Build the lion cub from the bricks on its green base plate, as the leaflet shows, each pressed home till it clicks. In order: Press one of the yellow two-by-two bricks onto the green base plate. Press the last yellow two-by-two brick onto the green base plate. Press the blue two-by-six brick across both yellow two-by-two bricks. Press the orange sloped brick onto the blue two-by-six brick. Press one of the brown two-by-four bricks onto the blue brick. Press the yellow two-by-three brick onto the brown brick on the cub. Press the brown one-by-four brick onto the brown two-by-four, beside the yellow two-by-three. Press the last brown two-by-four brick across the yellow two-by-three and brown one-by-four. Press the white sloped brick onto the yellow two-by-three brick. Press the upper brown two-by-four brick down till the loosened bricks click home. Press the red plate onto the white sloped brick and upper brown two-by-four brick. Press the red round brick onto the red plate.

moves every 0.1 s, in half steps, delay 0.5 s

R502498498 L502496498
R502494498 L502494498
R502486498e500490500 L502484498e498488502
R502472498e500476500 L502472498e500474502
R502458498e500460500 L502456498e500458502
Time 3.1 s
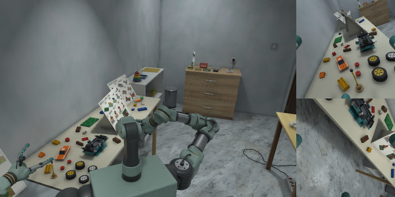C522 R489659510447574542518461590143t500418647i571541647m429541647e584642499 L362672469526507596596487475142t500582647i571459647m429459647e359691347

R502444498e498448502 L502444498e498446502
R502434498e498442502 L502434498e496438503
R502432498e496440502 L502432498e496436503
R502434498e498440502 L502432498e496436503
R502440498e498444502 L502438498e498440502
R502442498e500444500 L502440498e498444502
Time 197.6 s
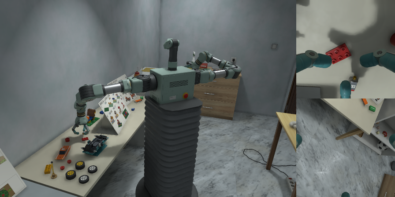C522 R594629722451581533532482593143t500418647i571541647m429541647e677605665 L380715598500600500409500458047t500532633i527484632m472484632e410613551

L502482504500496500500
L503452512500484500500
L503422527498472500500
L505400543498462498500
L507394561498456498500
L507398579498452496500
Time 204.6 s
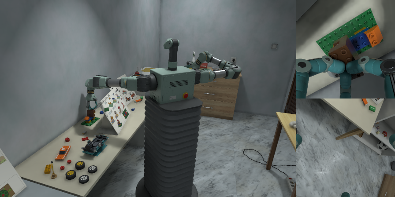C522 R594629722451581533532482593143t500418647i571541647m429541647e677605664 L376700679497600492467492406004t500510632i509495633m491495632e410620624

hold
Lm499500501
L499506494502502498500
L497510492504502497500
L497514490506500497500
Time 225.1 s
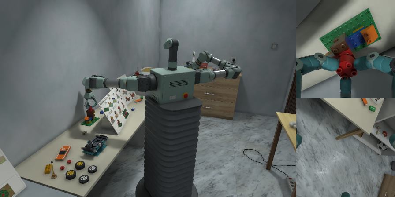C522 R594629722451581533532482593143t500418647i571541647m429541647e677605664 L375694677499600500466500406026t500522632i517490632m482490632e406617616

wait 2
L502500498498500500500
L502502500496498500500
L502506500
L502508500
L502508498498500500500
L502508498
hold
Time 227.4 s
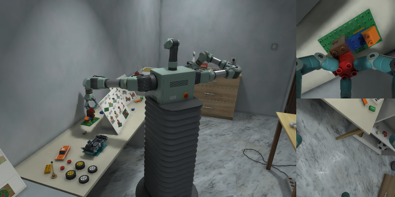C522 R595629722451581533532482593143t500418647i571541647m429541647e677605664 L375697677499600498466498406026t500522631i517490631m482490631e408619619

hold
hold
hold
hold
hold
L498502496t500486492i481510486m519510487
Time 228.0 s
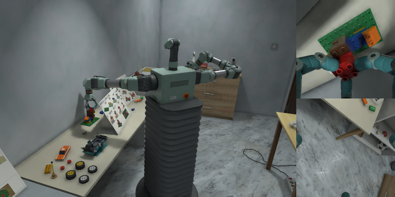C522 R595629722451581533532482593143t500418647i571541647m429541647e677605665 L375698677499600498467498406026t500523631i518491631m481491630e408620620

L501502494t500495498i493504497m507504497
Lt500501500i500500501m500500501
Lt500502500i501499500m498499500
Lt500503500i502498500m497498500
Lt500504501i503498500m497498500
Lt500506501i508495501m494496501
Lt500503501m495496502
Li505497501
Lt500501500i503498500m497497501
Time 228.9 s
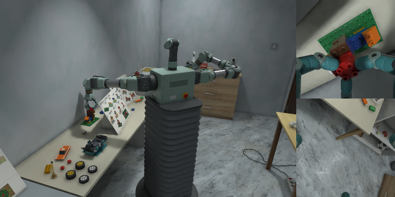C522 R594629722451581533532482593143t500418647i571541647m429541647e677605665 L375698677500600497466497406030t500526631i519490631m480490631e408619619

L500490498
L500480498i501499500
L500456496502500500500
L501432490508500499500t500503503i504497505m496498505
L506412468520502500500t500507509i508495512m492495512
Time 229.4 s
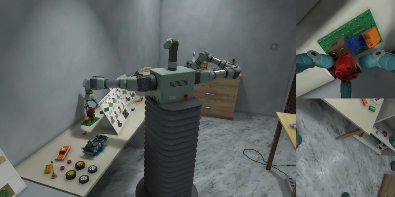C522 R594629722451581533532482593143t500418647i571541647m429541647e677605664 L375698677500600497466497406044t500530632i526485632m474485632e408620618

L511406441532504500500t500520514i517490513m483490513
L517418411540506501500t500526511i520488509m480488509
L521434390544506499500
L524460380546506500500i509495501
L524478380544506499500
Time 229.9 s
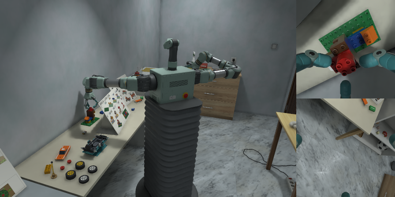C522 R594629722451581533532482593143t500418647i571541647m429541647e677605664 L375689676500600501466501406055t500534636i531482638m469482638e405615613

L523496396538504499500
L518506418531504498500
L512506449520502498500
L507504475
hold
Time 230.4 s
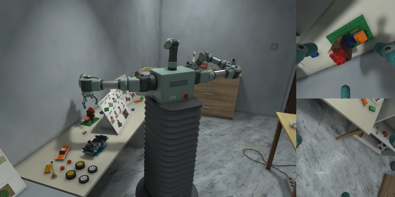C522 R594629722451581533532481593143t500418647i571541647m429541647e677605664 L379677658500596528463526411102t500560647i551470647m449470647e403611572

hold
hold
hold
hold
hold
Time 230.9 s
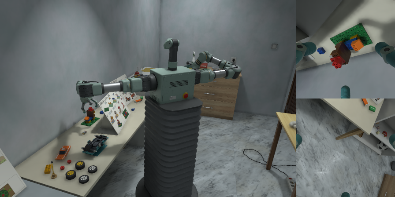C522 R594629722451581533532482593143t500418647i571541647m429541647e677605665 L381678646501590544461541418103t500560647i552470647m449470647e407610556

hold
hold
hold
hold
hold
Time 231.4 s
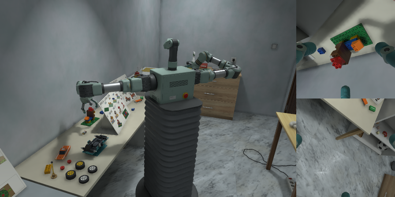C522 R594629722451581533532482593143t500418647i571541647m429541647e677605665 L381678645501590544461541418103t500560647i552470647m449470647e407610556

hold
hold
hold
hold
hold
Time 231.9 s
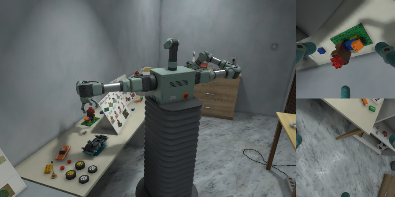C522 R594629722451581533532482593143t500418647i571541647m429541647e677605665 L381678646501590544461541418103t500560647i552470647m449470647e407610556

done
